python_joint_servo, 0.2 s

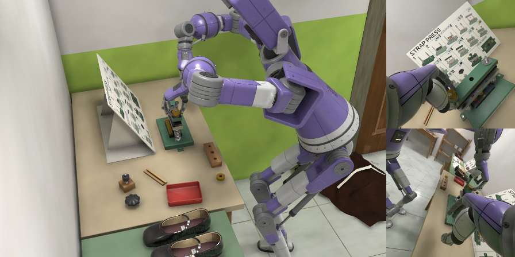R joints 102 72 -66 113 116 -74 -53, 421 -220 142, 0 0 -100, 0 100 0, 49, tips 15 15 124, 24 79 126, 7 79 126, -10 40 66. L joints 144 28 -109 126 65 -78 103, 464 25 157, -1 0 -100, -100 -1 1, 22, tips 16 -28 124, 24 -64 125, 6 -66 125, -10 -40 62. Torso joints 366. Base. Camera 335 1490 1155, 4 -80 -59, -100 -2 -3
right.servo_j([1.787, 1.261, -1.159, 1.966, 2.026, -1.299, -0.931])
right.gripper.move(0.049)
right.move_thumb(0.015, 0.015, 0.124)
right.move_index(0.024, 0.079, 0.126)
right.move_middle(0.007, 0.079, 0.126)
right.move_ring(-0.010, 0.040, 0.066)
left.servo_j([2.520, 0.491, -1.900, 2.203, 1.142, -1.361, 1.800])
left.gripper.move(0.022)
left.move_thumb(0.016, -0.028, 0.124)
left.move_index(0.024, -0.064, 0.125)
left.move_middle(0.006, -0.066, 0.125)
left.move_ring(-0.010, -0.040, 0.062)
torso.move(0.366)
base.move(0.000, 0.000, 0.000)

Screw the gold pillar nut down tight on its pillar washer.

right.move_middle(0.007, 0.080, 0.126)
right.move_ring(-0.010, 0.040, 0.065)
left.servo_j([2.514, 0.654, -1.921, 2.219, 1.136, -1.033, 1.279])
left.gripper.move(0.008)
left.move_thumb(0.016, -0.043, 0.119)
left.move_index(0.023, -0.056, 0.123)
left.move_middle(0.006, -0.058, 0.122)
left.move_ring(-0.010, -0.040, 0.060)
